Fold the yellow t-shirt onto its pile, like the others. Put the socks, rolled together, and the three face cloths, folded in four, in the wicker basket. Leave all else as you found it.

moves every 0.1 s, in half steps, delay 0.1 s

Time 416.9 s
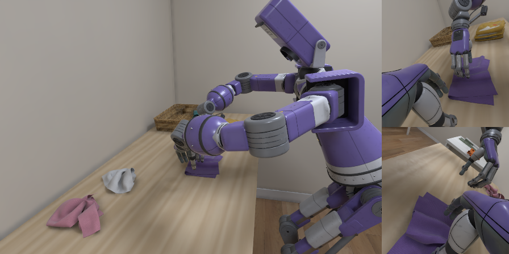C518 R510622520500600499469499405081t515499625i521595626m504594625r487595622e569550589 L495610477520595522537513408045t515483625i521423625m504423625r487423622e543552392

R504500502i500505499r500506500 L485484478510474490500
R504500502499500502500 L485484478510474490500
L485484478508476489500
R503500504 L486484479509476487500
R503500504 L485484478511474488500e515490485
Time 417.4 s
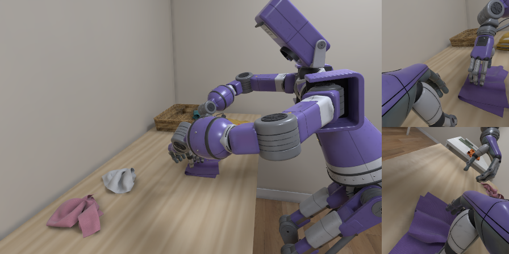C518 R511622521499600499469499405096t515488623i521605624m504607625r487607622e570550590 L492605471523591535559515420045t515483625i521423625m504423625r487423622e547552387

R504500502 L486486479510476490500
L487486482507480492500
R502500501 L491492488504486493500
R501500503 L494494494502492496500
hold
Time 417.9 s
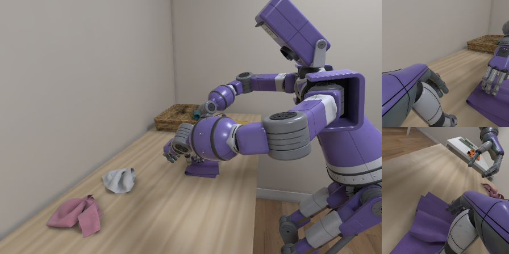C518 R512622521499600499469499405096t515488623i521605624m504607625r487607622e570550590 L488602467523586546574515434045t515483625i521423625m504423625r487423622e551550383

hold
L500500500500500500500
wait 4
R500504500
R500510500
R500516500
R500518500e497506496
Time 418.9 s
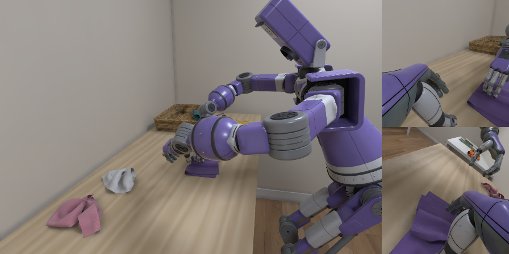C518 R512623522499600499469499405096t515488623i521605624m504607625r487607622e570550590 L488601467523586546575515435045t515483625i521423625m504423625r487423622e551550383

R500520500e497506496
R500522500e497510496
R500522500e497512496
R500520500e499512497 L500500500
R500516500e499510497
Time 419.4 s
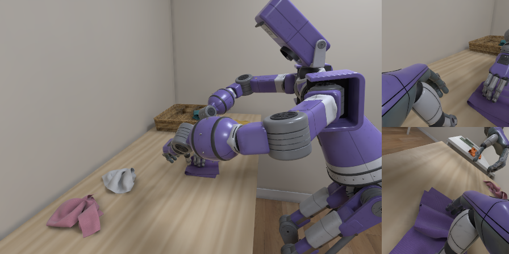C518 R512629522499600499469499405096t515488623i521605624m504607625r487607622e570553589 L488601467523586546575515435045t515483625i521423625m504423625r487423622e551550383

R500512500e499508497
Re500504500
hold
R500502500
Rt500499500
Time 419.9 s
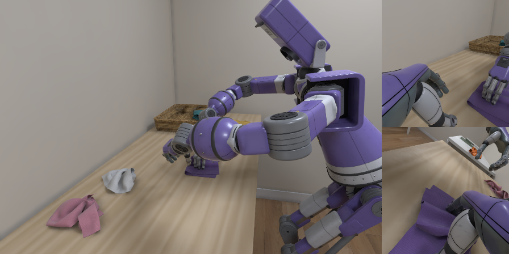C518 R512631522499600499469498405096t515488623i521605624m504607625r487607622e570555589 L488601467523586546575515435045t515483625i521423625m504423625r487423622e551550383

hold
Rm501500500
hold
Rt500510502i500495501m500495500r500495500
hold
Ri500495500m500494500r500495500
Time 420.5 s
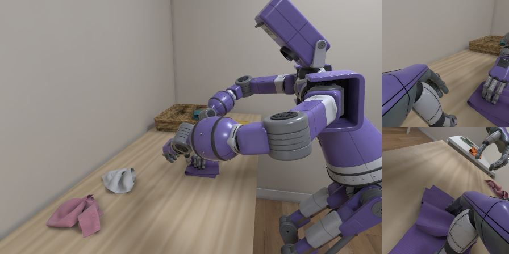C518 R512631522499600499469498405096t515491624i521602625m504605625r487604622e570555589 L488601467523586546575515435045t515483625i521423625m504423625r487423622e551550383

Rt500507500i500495500m500494500r500496500
Ri500495500m500494500r500495500
Rt500506500i500494500m500494500r500495500
Rt501507500i500494500m500494500r500495500
Rt501507500i500494500m500494500r500495500
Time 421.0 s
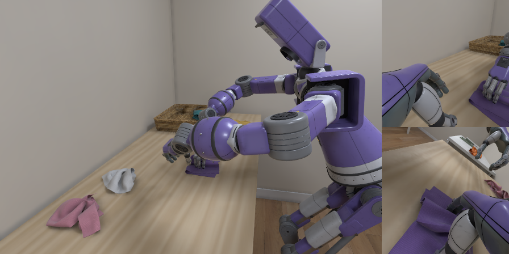C518 R512631522499600499469499405081t514499624i521594625m504597625r488597622e570554589 L488601467523586546575515435045t515483625i521423625m504423625r487423622e551550383

Rt500508500i500494500m500494500r500495500
Rt500508500i500494500m500494500r500495500
Rt500508501i500494500m500495501r500495500
Rt500507501i500494500m500495501r500495500
Rt500506500i500494500m500495500r500495500
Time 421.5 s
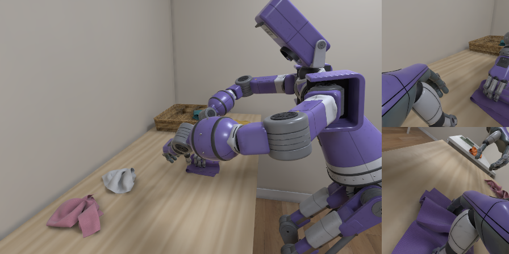C518 R512631522499600499469499405065t515506624i521585625m504589625r488589622e569554589 L488601467523586546575515435045t515483625i521423625m504423625r487423622e551550383

Ri500495500m500495500r500495500
Ri500495500m500495500r500495500
Rt501505500i500495500m500495500r500495500
Rt501505500i500495500m500495500r500495500
Rt501506500i500495500m500495500r500495500
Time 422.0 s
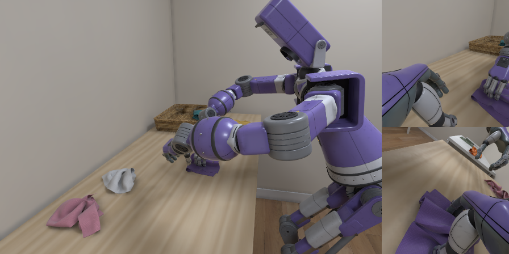C518 R512631522499600499469499405054t515511624i521577625m504582625r488581622e569554589 L488601467523586546575515435045t515483625i521423625m504423625r487423622e551550383

Ri500495500m500495500r500495500
Rt500505500i500495500m500495500r500495500
Rt500505500i500495500m500495500r500495500
Ri500495500m500495500r500495500
Rt500505500i500495500m500495500r500495500
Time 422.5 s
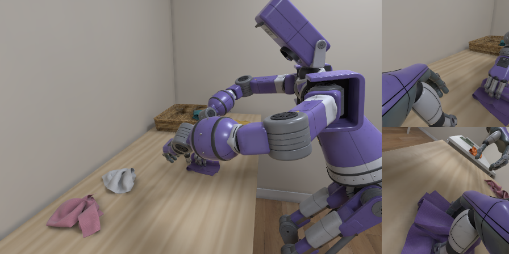C518 R512631522499600499469499405042t515515624i521570625m504574625r488573622e569554589 L488601467523586546575515435045t515483625i521423625m504423625r487423622e551550383

Ri500495500m500495500r500495500
Rt500505500i500495500m500495500r500495500
Rt500505500i500495500m500495500r500495500
Rt500505500i500495500m500495500r500495500
Rt500505500i500495500m500495500r500495500
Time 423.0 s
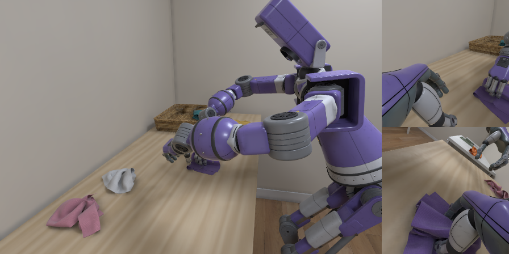C518 R512631522499600499469499405031t515519624i521563626m504567625r488565622e569554589 L488601467523586546575515435045t515483625i521423625m504423625r487423622e551550383

Rt501505500i500494500m500495500r500495500
Rt501506500i500494500m500495500r500495500
Rt500506500i500494500m500495500r500495500
Rt500506500i500493499m500495500r500495500
Rt500507500i500492499m500495500r500495500
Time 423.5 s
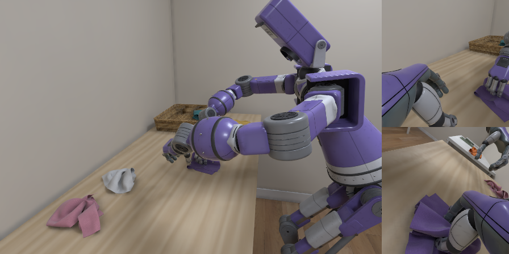C518 R512630521499600499469499405018t515524624i521556626m504559625r488557622e569554589 L488601467523586546575515435045t515483625i521423625m504423625r487423622e551550383

Rt500507500i500493499m500495500r500494500
Rt500508500i500494499m500495500r500494500
Rt500509500m500495500r500494500
Rt500503499m500494500
Rm500494500
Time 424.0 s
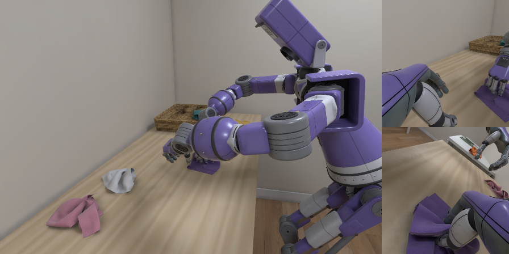C518 R512630522499600499469499405007t515529626i521549625m504552626r488549622e570554589 L488601467523586546575515435045t515483625i521423625m504423625r487423622e551550383

Rt501511498m500499499
Rt502520495i499493497m500498497
Rt503527492i498489496m500496497
Rt503527490i498487494m501495497
Rt503526491
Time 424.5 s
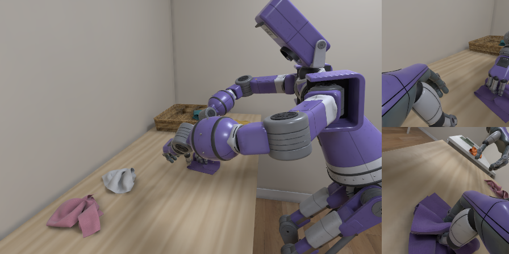C518 R512630522499600499469499405002t515533625i521550625m504550625r488548622e570554589 L488601467523586546575515435045t515483625i521423625m504423625r487423622e551550383

hold
hold
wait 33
R501488498
R501470498
R500444500e506466510
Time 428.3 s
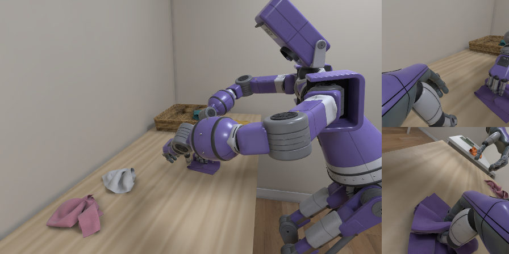C518 R512629521499600499469499405001t515534625i522550626m505550625r487548622e570554589 L488601467523585546575515435045t515483625i521423625m504423625r487423622e551550383

R500426500e506456510
R500416500498502499500e507452508
R498416499498504499500e510456510 L500500500503500499500
R496424503497514501500e514454512 L500496504506500494500
R495434504497524501500e515448510 L501494507508500489500
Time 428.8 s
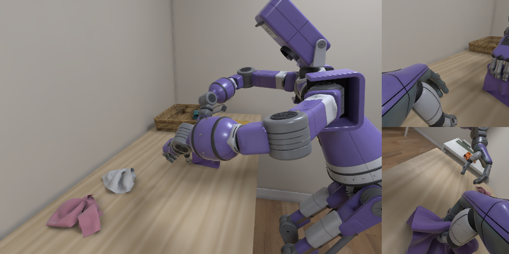C518 R512610521499600498467498406001t515534625i522550626m505550625r487548622e571543591 L488601467524585547575515436045t515483625i521423625m504423625r487423622e551550383

R492442502497530501500e518446510 L499488511511498488500
R492456502497530501500e515456506 L500492509511498488500
R491464504499532502500e512458502 L500492509511500488500
R493468505499532502500 L500492509511500488500
R494470503497532501500 L500490509511500488500
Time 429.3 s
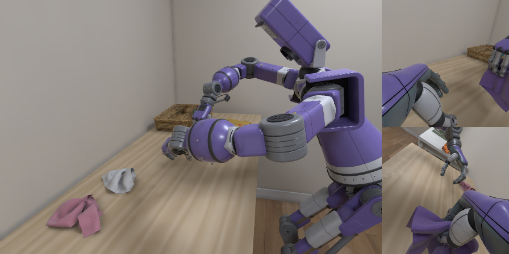C518 R510597522497600497443496418001t515534625i522550626m505550625r487548622e575531593 L488599470532577555577513437045t515483625i521423625m504423625r487423622e549551385

R494468503496532503500 L500488512511500488500
R494470503499532502500 L501492510511500488500
R492470502499532502500 L499492511511498488500
R492468502496532503500 L499492511512498486500
R494466503496532503500e510478499 L500492512510500485500
